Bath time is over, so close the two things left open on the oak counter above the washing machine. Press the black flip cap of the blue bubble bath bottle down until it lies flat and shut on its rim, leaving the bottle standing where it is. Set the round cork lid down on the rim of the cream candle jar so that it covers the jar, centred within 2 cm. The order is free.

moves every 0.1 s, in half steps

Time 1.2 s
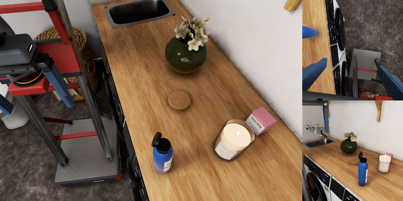C555 R433589311500600500401500488128e363532388

R500500500500500500460
R508502500499496499460
R521506498496490496460
R538512498493482493500
R558520498489476489500
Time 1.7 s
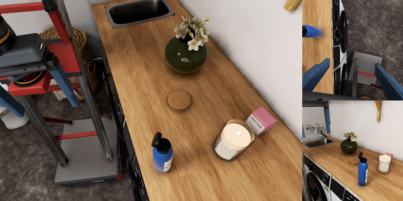C555 R439591310504600496403503478102e363532388

R571524497484472487460
R574524497483470486460
R575524498483468486460
R575524498483468486460
R576524497483470486462
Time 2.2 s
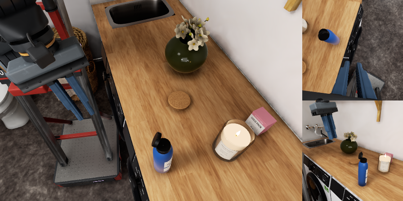C555 R459598310519597484414509450006e366532389

R576526497483470486500
R576528497480470486500
R575528498480470486500
R578528498480472486500
R578532495479472487500
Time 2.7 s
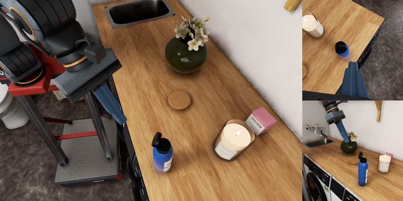C555 R481606309536590475432507427000e369533389

R574536497479472487500
R571538497477474486500
R557534497482480487500
R534530497490488493500
R514518497494494497500
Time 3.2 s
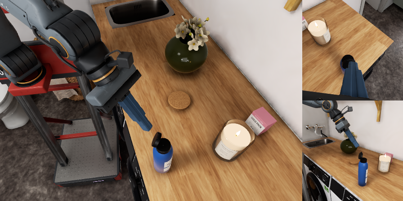C555 R495615308548582470447500415000e374534387

hold
R500500500
hold
hold
R501508499
R503522497501500499500
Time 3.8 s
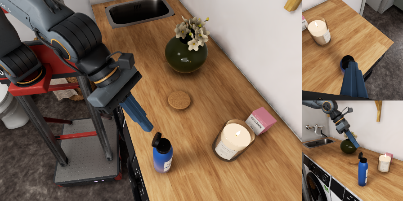C555 R495616308549582469447500415000e375534387

R507536496
R510542493
R516534493
R521518493
R524506493
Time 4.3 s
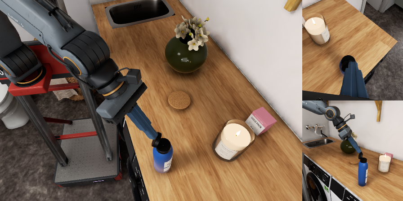C555 R499624307549582470447500415000e380536384

R523504491
R521508493
R521512493
R520514494
R518516493
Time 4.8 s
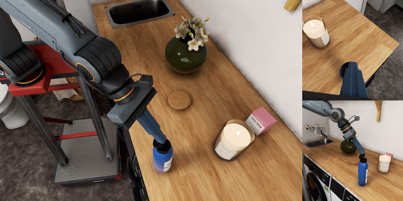C555 R505627305549582470447500415000e385539381

R517516494
R516518496
R513518496
R510518496
R506516497
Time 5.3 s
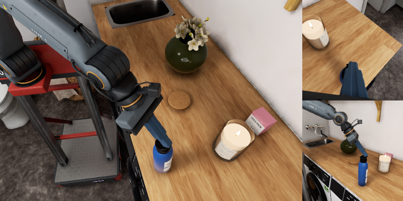C555 R509632303549582470447500415000e389541378

R501512499
R500508500
hold
hold
R500492500501500501540
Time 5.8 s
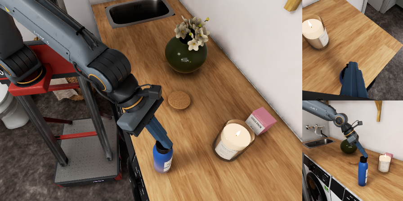C555 R509633303549582470447500415000e390541378

R500478503501500501540
R503456520500498500540
R506448545500494500540
R509468576500490500540
R510498598500486500540
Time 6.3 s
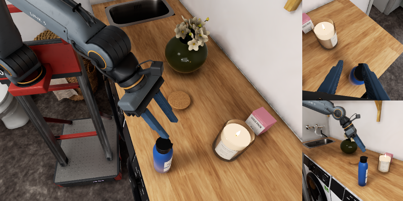C555 R511624316550582473452500412058e386539383

R513520606500484500540
R512532605500484500540
R513540603501484499540
R513542600501482499500
R515550599501482501500
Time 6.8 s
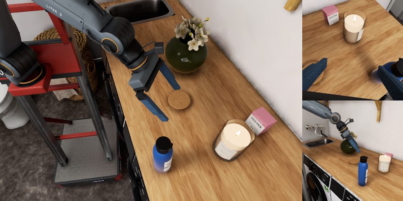C555 R514634344554582481466500406128e383536391

R515554596501484501500
R515558593500486500500
R516560589501484499500
R519566586501484499500
R519570581500486500500
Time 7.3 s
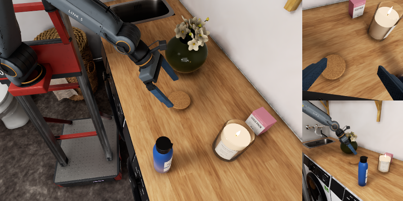C555 R519651369557582488480500402128e389538395

R519576578501488501500
R522580569503488500500
R523582554501490499500
R523576537500492500500
R517558520
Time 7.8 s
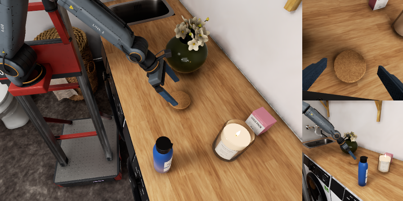C555 R525672383557582493488500401128e403545397

R510536507
R503516503
R501504501
hold
hold
R501508499
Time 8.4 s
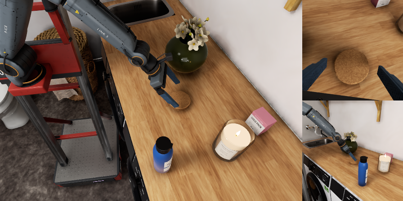C555 R526675384557582494488500401128e407547397

R504518499
R508532500
R511540500
R513542499
R510534499
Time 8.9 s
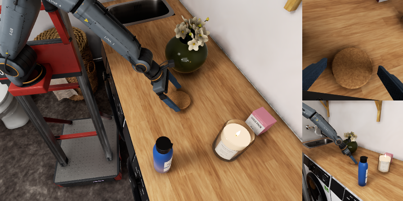C555 R528685383557582494488500401128e413552396

R507526499
R506520500
R503512500
hold
hold
hold
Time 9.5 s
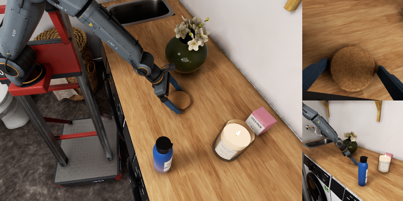C555 R529689383557582494488500401128e416554396

R500500500500498500474
hold
hold
hold
hold
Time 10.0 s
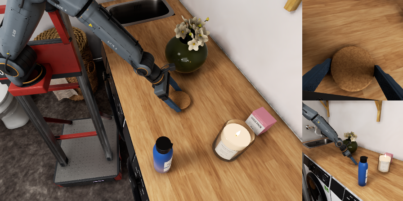C555 R529689383557582494489500401107e416554396

hold
R500496500500500500492
R500486500
R500472500
R501448496
R507426490500502500500
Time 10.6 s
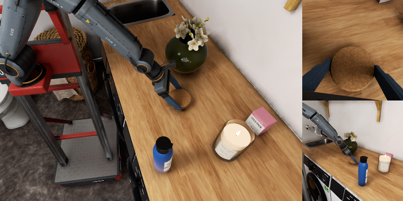C555 R530682383557582494489500401107e413552396

R514410480500504500500
R521406470500504500500
R527408459500506500500
R535414450500506500500
R541422442500508500500
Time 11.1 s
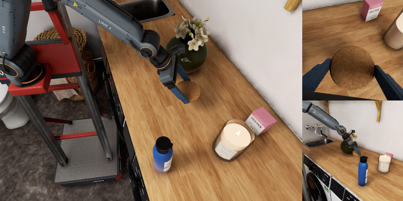C555 R536658374557582492485500401107e406547395

R545430435499508499500
R549438430499508499500
R553446426500510500500
R556452423500510500500
R556458421499508499500
